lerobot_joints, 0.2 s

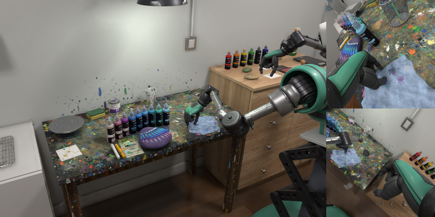R joints 102 30 -69 125 70 -91 80, 401 43 307, -5 17 -98, 97 26 0, 25, tips 15 19 124, 15 75 126, 6 44 74, -10 40 66, -21 39 60. L joints 40 45 -32 90 18 -94 86, 555 399 16, -1 -4 -100, -39 -92 4, 12, tips 15 -28 124, 15 -66 126, 6 -43 74, -10 -40 66, -21 -39 59. Torso joints 209. Camera -598 1181 812, 79 -41 -45, -46 -89 0
{"right_j1.pos": 101.8, "right_j2.pos": 30.5, "right_j3.pos": -69.1, "right_j4.pos": 124.9, "right_j5.pos": 69.6, "right_j6.pos": -90.5, "right_j7.pos": 79.9, "right_grip.pos": 26, "right_thumb_x.pos": 14.8, "right_thumb_y.pos": 19.1, "right_thumb_z.pos": 124.5, "right_index_x.pos": 15.2, "right_index_y.pos": 74.6, "right_index_z.pos": 125.6, "right_middle_x.pos": 6.5, "right_middle_y.pos": 43.9, "right_middle_z.pos": 74.3, "right_ring_x.pos": -9.8, "right_ring_y.pos": 40.3, "right_ring_z.pos": 65.9, "right_little_x.pos": -20.9, "right_little_y.pos": 38.8, "right_little_z.pos": 59.7, "left_j1.pos": 40.2, "left_j2.pos": 45.3, "left_j3.pos": -32.2, "left_j4.pos": 89.6, "left_j5.pos": 17.8, "left_j6.pos": -93.8, "left_j7.pos": 86.1, "left_grip.pos": 13, "left_thumb_x.pos": 15.0, "left_thumb_y.pos": -27.7, "left_thumb_z.pos": 124.1, "left_index_x.pos": 15.0, "left_index_y.pos": -66.4, "left_index_z.pos": 125.7, "left_middle_x.pos": 6.5, "left_middle_y.pos": -43.4, "left_middle_z.pos": 74.1, "left_ring_x.pos": -9.9, "left_ring_y.pos": -39.9, "left_ring_z.pos": 65.8, "left_little_x.pos": -21.3, "left_little_y.pos": -39.0, "left_little_z.pos": 59.4, "t1.pos": 208.6}

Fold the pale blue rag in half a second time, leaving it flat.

{"right_j1.pos": 101.8, "right_j2.pos": 30.4, "right_j3.pos": -69.1, "right_j4.pos": 124.8, "right_j5.pos": 69.6, "right_j6.pos": -90.5, "right_j7.pos": 79.8, "right_grip.pos": 27, "right_thumb_x.pos": 14.6, "right_thumb_y.pos": 18.3, "right_thumb_z.pos": 124.6, "right_index_x.pos": 15.2, "right_index_y.pos": 74.4, "right_index_z.pos": 125.6, "right_middle_x.pos": 6.5, "right_middle_y.pos": 43.9, "right_middle_z.pos": 74.4, "right_ring_x.pos": -9.8, "right_ring_y.pos": 40.4, "right_ring_z.pos": 65.2, "right_little_x.pos": -20.6, "right_little_y.pos": 38.7, "right_little_z.pos": 59.8, "left_j1.pos": 39.9, "left_j2.pos": 44.9, "left_j3.pos": -32.4, "left_j4.pos": 89.8, "left_j5.pos": 18.0, "left_j6.pos": -94.1, "left_j7.pos": 86.3, "left_grip.pos": 7, "left_thumb_x.pos": 15.0, "left_thumb_y.pos": -30.8, "left_thumb_z.pos": 124.1, "left_index_x.pos": 15.9, "left_index_y.pos": -60.4, "left_index_z.pos": 125.7, "left_middle_x.pos": 6.4, "left_middle_y.pos": -43.5, "left_middle_z.pos": 74.3, "left_ring_x.pos": -10.0, "left_ring_y.pos": -39.9, "left_ring_z.pos": 65.5, "left_little_x.pos": -21.0, "left_little_y.pos": -39.0, "left_little_z.pos": 59.4, "t1.pos": 208.4}
